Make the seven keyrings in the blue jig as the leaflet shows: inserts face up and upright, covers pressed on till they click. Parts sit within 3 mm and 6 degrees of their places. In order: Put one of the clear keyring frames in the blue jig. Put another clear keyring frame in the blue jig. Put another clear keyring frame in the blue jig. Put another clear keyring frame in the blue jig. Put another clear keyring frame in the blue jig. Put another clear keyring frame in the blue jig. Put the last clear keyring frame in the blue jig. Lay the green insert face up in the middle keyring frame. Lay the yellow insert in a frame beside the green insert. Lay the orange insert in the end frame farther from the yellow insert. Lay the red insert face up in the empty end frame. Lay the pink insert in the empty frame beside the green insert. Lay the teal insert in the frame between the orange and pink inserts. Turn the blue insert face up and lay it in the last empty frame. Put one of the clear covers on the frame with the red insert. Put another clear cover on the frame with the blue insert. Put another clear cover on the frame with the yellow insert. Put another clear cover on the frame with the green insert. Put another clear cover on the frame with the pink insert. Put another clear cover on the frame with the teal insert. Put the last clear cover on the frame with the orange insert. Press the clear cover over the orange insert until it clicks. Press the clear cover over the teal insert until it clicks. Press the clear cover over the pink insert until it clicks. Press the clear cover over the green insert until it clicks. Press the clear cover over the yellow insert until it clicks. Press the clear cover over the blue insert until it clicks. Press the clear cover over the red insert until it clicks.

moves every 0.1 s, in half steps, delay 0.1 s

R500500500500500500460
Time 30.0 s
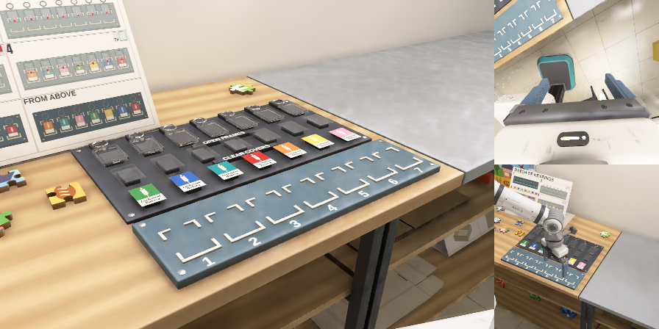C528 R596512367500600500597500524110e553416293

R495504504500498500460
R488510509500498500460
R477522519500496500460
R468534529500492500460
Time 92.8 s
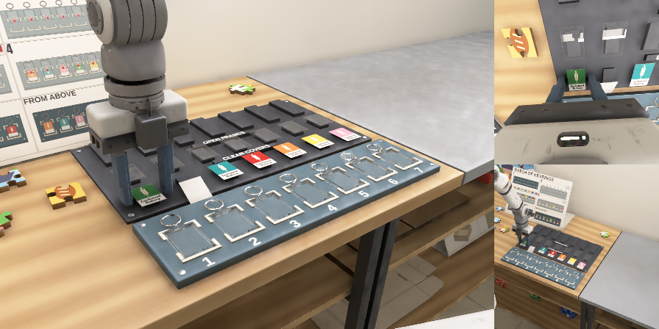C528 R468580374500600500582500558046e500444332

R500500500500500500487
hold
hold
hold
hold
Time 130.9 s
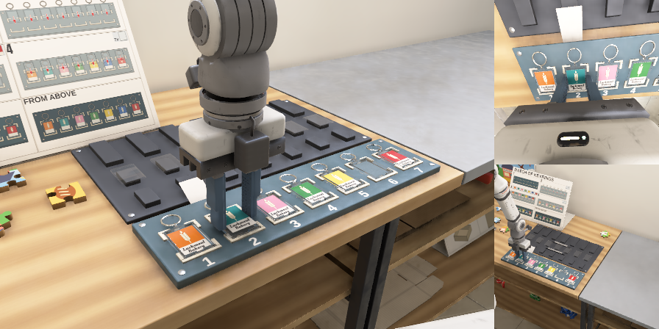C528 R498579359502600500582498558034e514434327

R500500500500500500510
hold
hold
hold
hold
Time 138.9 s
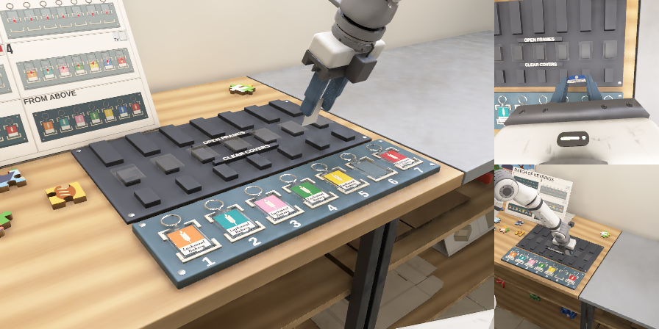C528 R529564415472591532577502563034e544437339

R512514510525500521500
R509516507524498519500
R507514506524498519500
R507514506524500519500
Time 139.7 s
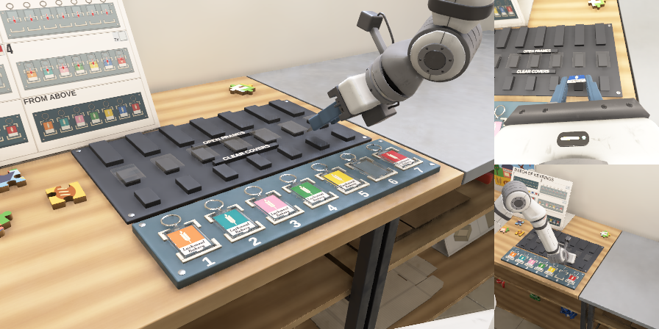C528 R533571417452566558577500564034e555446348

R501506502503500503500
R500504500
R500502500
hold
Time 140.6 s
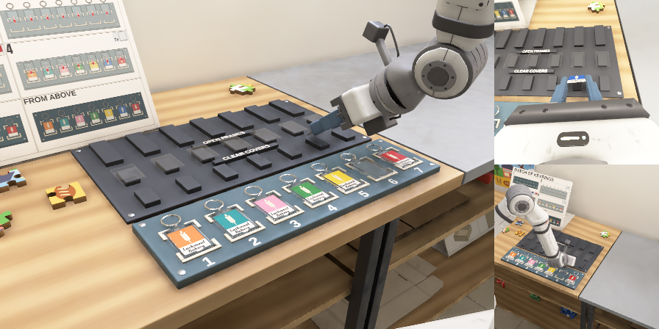C528 R533573418449562560576500565034e556449350

R500508500
R500506500
R500504500
hold
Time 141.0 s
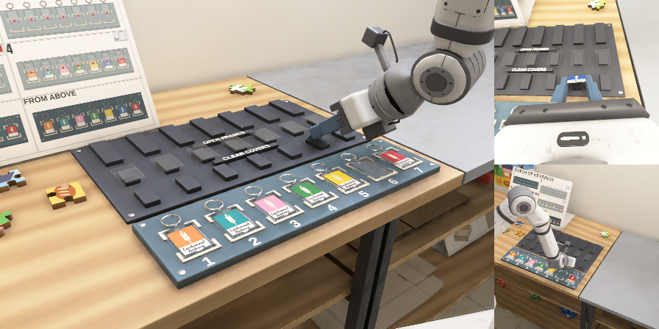C528 R533575418449562560576500565034e557450351

hold
R502502499500500500506
hold
hold
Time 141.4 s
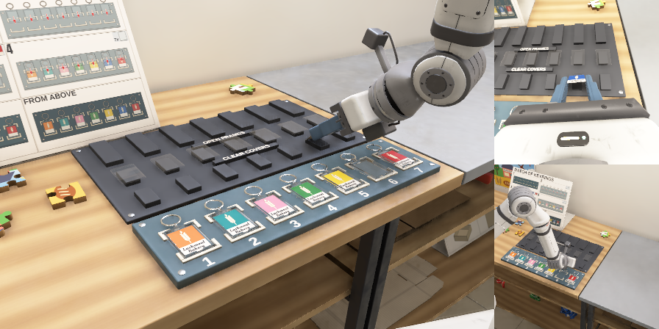C528 R533575418449562560576500565034e557450351

R500500500
hold
hold
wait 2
R499498498493500494504
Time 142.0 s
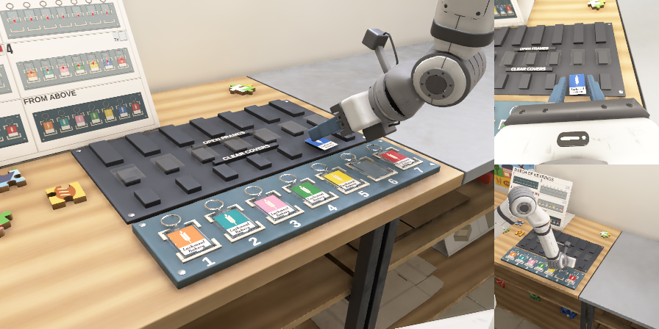C528 R533575418449562560576500565040e557451351

R499496498488500490500
R498494501481500483500
R500496500476500481500
R500498500475500477500
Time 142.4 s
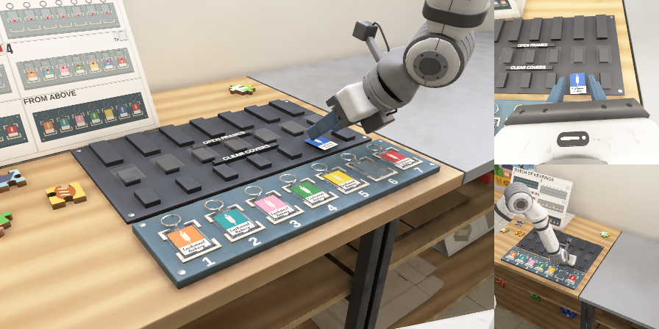C528 R533574418455572553576500565044e554447349

R501500497475498477500
R502500499475498477500
R502500499477500479500
R500502500477500479500
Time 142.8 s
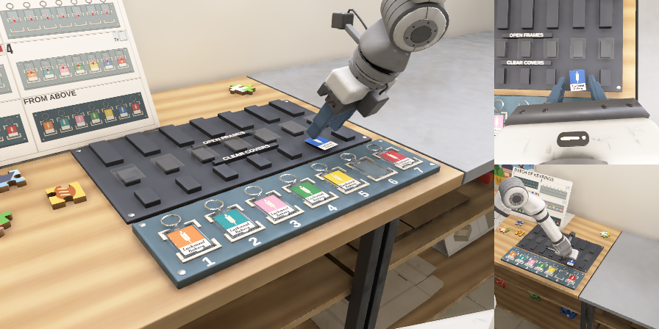C528 R533574417467587537576500565044e549444346

R498502501478500480500
R500504500478500480500
R502506499475500479500
R502508499474500475500
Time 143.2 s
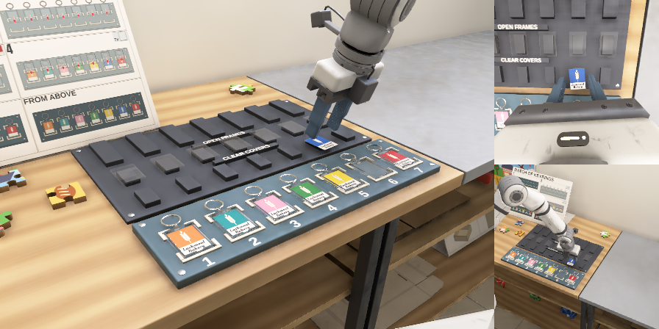C528 R533575417480595522575500566044e544444347

R502508499474502475500
R502508499477502479500
R502508499480500482500
R502506499487500488500
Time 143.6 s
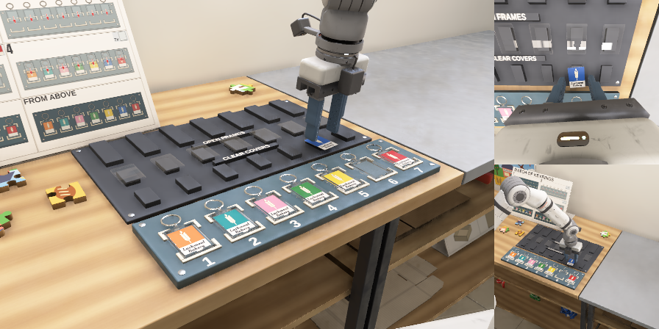C528 R533577417497600503576500565044e538450352

R501504497493500494500
R501502497
hold
hold
hold
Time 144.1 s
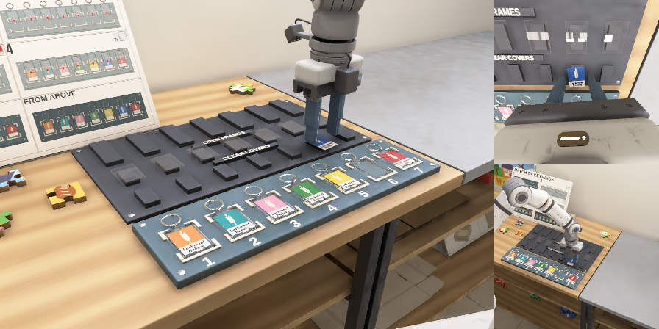C528 R533578417500600500576500565044e537451353

R500504500
R500508500
R500510500
R500510500
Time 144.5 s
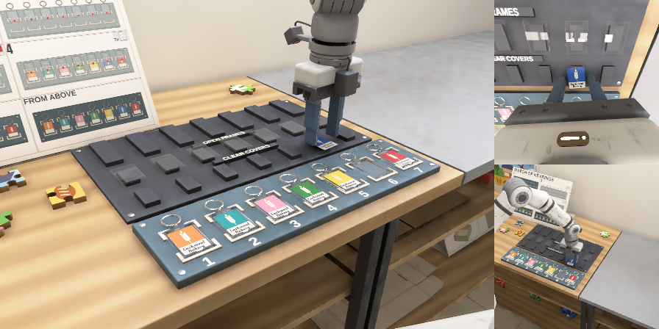C528 R533579417500600500576500565044e537452353

R500508500
R500506500
hold
hold
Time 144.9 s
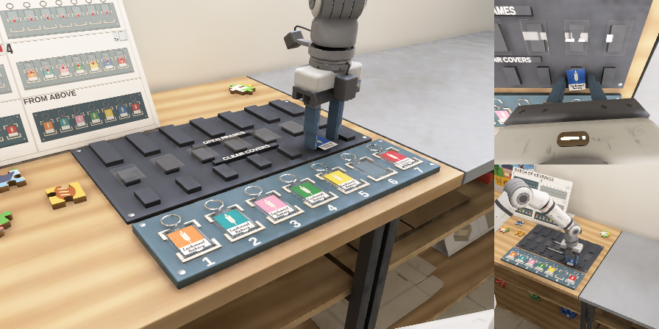C528 R533580417500600500576500565044e537453354

hold
R500500500500500500489
hold
hold
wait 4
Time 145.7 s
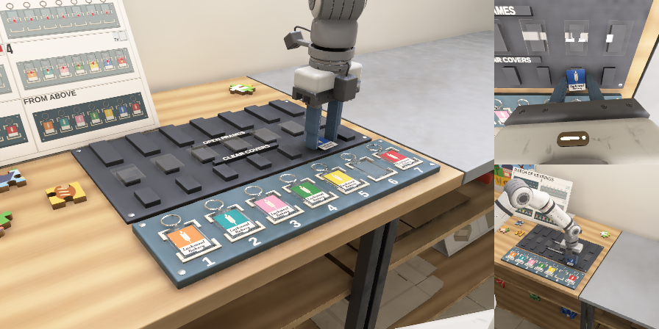C528 R533580417500600500576500565034e537453354

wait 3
R500490500
R501480497
R511474483500502500500
R524474466500504500500
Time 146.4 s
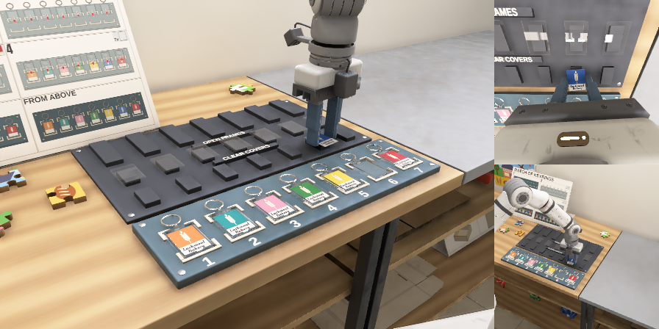C528 R533578417500600500576500565034e537452353

R541480444500508500500
R552492428501510497500
R552502428501510497500
R544506439499508498500
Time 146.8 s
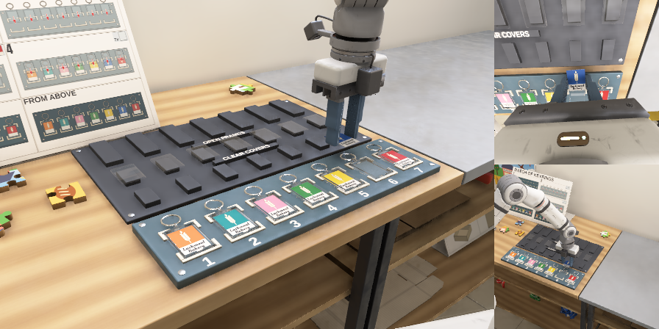C528 R541575406501600501579499561034e541444346

R531510457500506500500
R521512471
R513512483
R507508491
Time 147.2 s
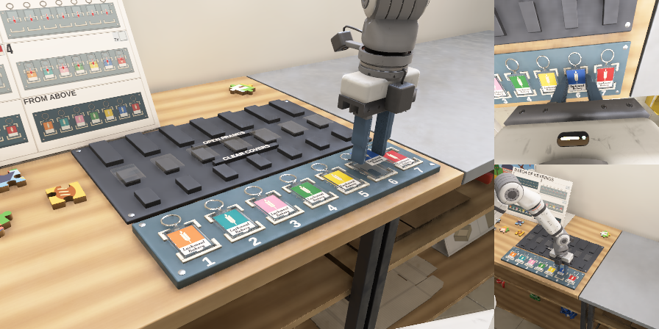C528 R548577396501600501582499558034e545441343

hold
R499500498499500498500
R500500500
hold
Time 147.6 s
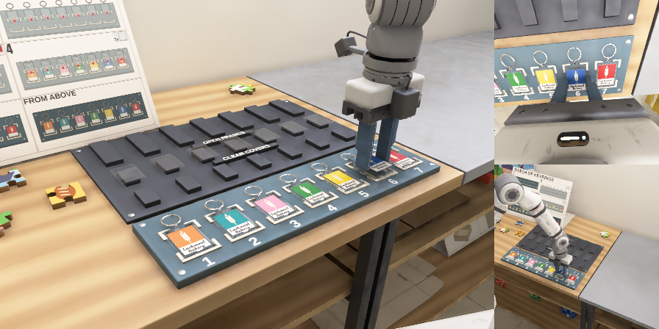C528 R549578395501600501582498558034e545441343

hold
R500502500
R500506500
R500506500
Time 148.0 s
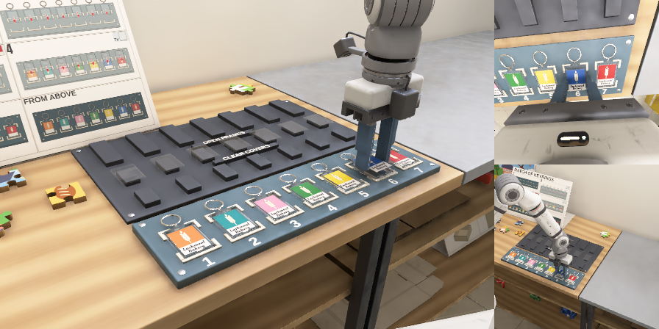C528 R549578395502600501582498558034e545441343

R500504500
hold
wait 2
R500500500500500500510
hold
